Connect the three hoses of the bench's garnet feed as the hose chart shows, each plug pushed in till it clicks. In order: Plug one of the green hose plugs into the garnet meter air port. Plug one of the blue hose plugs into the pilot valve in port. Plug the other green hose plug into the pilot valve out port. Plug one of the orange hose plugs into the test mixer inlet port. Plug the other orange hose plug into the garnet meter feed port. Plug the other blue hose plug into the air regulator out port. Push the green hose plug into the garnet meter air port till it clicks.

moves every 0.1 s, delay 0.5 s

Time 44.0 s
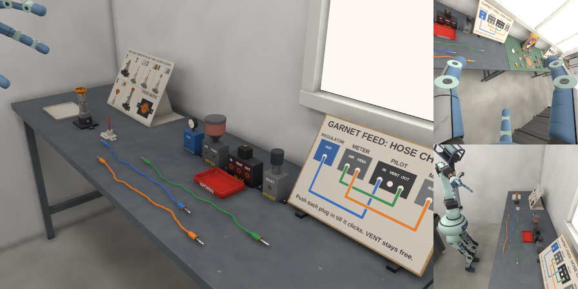C524 R413535441586551496509477403142t500418647i571541647m429541647e275511462

hold
B504500500
B513498500
B525497500
B537495500
B548494499
B556493499
B561493499
B562493500
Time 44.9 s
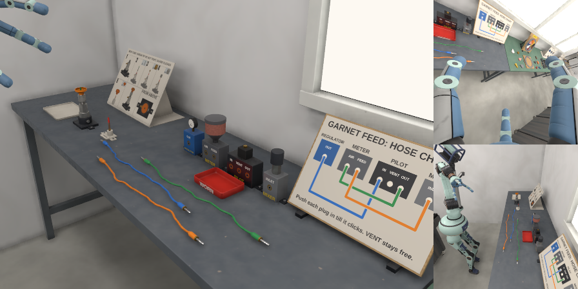C524 R417535443586551496509477403142t500418647i571541647m429541647e279511464

B562493500
B558493499
B552493499
B544494500
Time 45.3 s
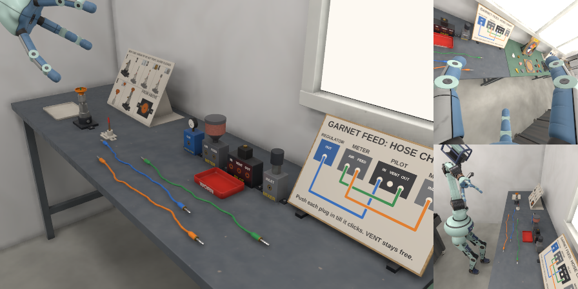C524 R439535454586551496509477403142t500418647i571541647m429541647e300511475

B533496500
B521498500
B509499500
hold
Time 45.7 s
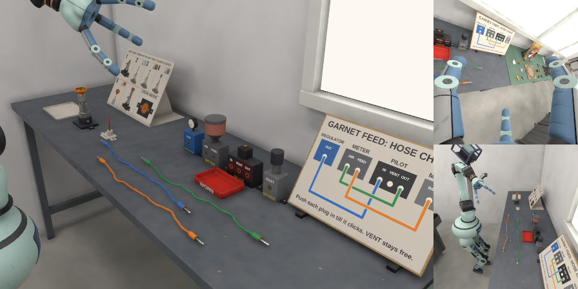C524 R462535466586551496509477403142t500418647i571541647m429541647e323511487

hold
hold
hold
hold
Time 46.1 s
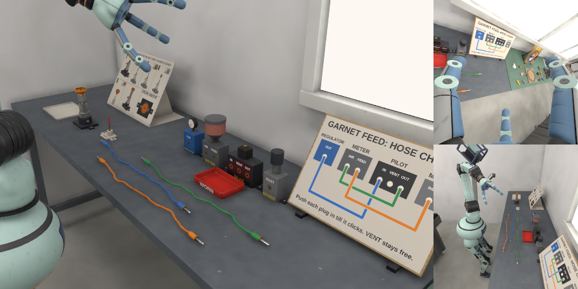C524 R472535471586551495509477403142t500418647i571541647m429541647e333511492

hold
hold
hold
hold
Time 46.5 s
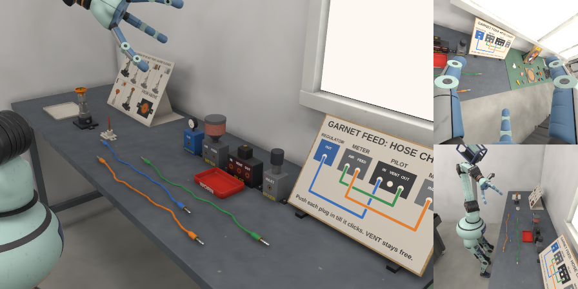C524 R471535471586551496509477403142t500418647i571541647m429541647e332511491

hold
hold
hold
hold
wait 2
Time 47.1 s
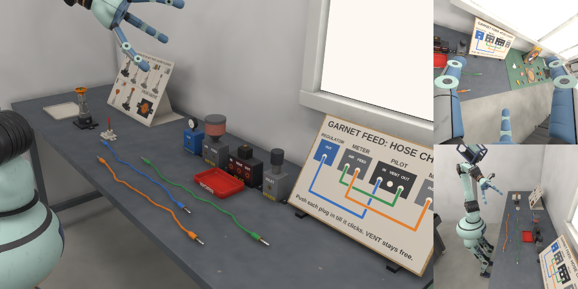C524 R471535471586551496509477403142t500418647i571541647m429541647e332511491

hold
R503505509498500496500t500511500i491495500m509495500
R507509521496498491500t500512500i490494500m510494500
R510508536494492487500t500511500i491495500m509495500
R512505549494486485500t500507499i491495499m509495499
R511505559494480486500t500506500i491495500m509495500
R508506563495478489500t500505500i491495500m509495500
R504508560495479492500t500506500i490494500m510494500
R500510556495480494500t500507500i490494500m510494500
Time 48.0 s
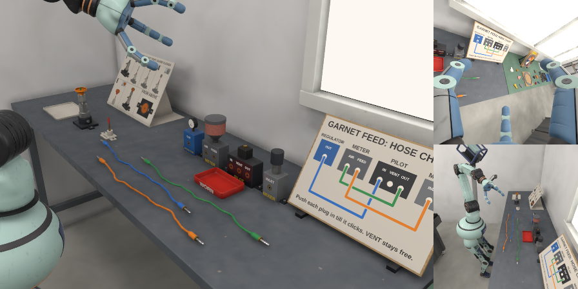C524 R474538479591541497510471405125t500430647i561535647m439535647e330511482

R497513557495478496500t500508500i490494500m510494500
R495517560494476497500t500508500i490494498m510494498
R493523561493475499500t500508500i490494494m510494494
R492527558492476499500t500508500i490494491m510494491
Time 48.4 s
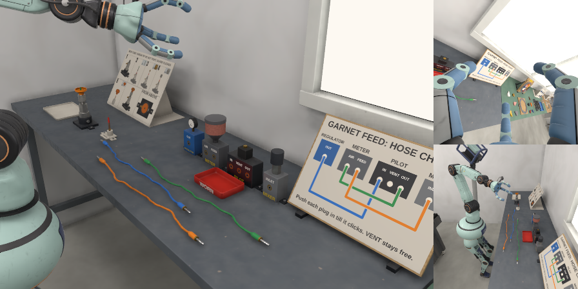C524 R478540505594526522531459414104t500437647i550529647m449529647e336508471

R491531555490476500500t500508500i489494488m511494488
R490535552489476500500t500511494i490494491m510494491
R489539549488475501500t500512491i490495495m510495495
R489543545487476501500t500512488i491495498m509495498
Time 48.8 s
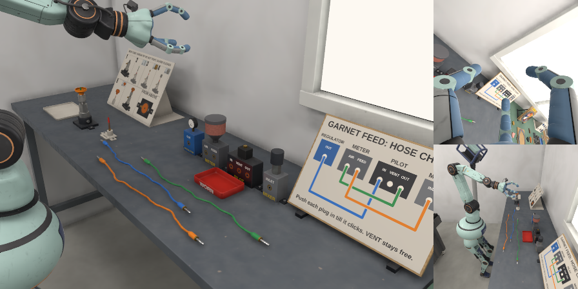C524 R476546531583525550555450433077t500447647i538522645m462522645e347505469

R490548540486476501500t500512491i495497500m505497500
R492551535486476501500t500509495i496498500m504498500
R491554530486477502500t500507498
R489557525486478502500t500505499
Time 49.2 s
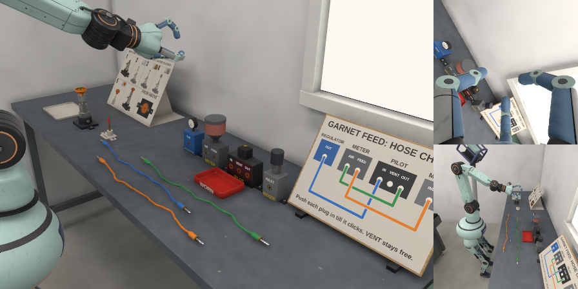C524 R471561554561535571574442465049t500460642i525514633m475514633e362502474

R487558521486478502500t500505500
R484558517487478503500t500502500
R482559512488478503500t500503500
R481559508488478504500
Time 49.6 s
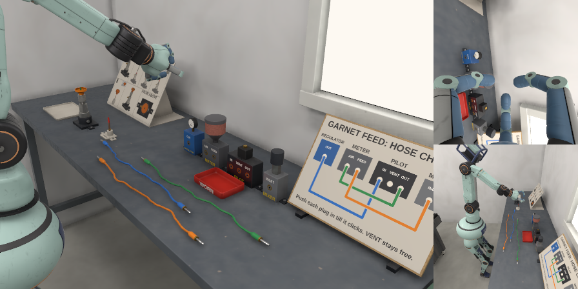C524 R465584571534552579580441505032t500473633i519511633m481511633e382503484

R479560504488479504500
R479559500489480504500
R479557497490481504500
R480553495491483504500
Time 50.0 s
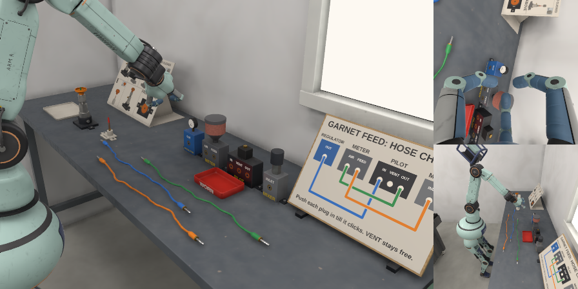C524 R457610578506568573575448542028t500477633i518511633m482511633e399510496

R483547495493487504500
R488538495495491503500
R492527496497494502500
R496516498498497501500
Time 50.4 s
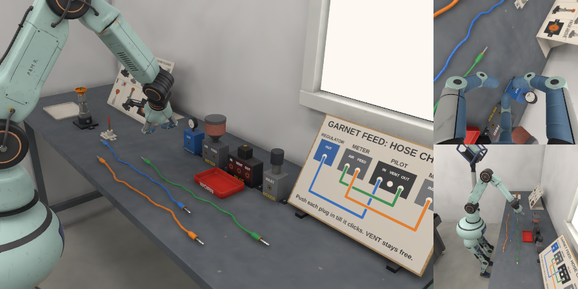C524 R448636578481578559560462570027t500478633i518511633m482511633e414520508

R498509499
R499505500
hold
R500500500
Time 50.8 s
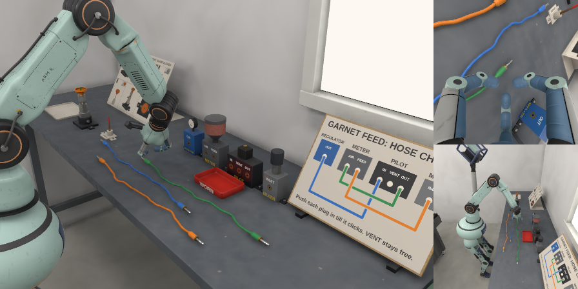C524 R441653576468581549550471582027t500478633i518511633m482511633e422530516

hold
hold
R500501500500499500500
R500503503500498500500
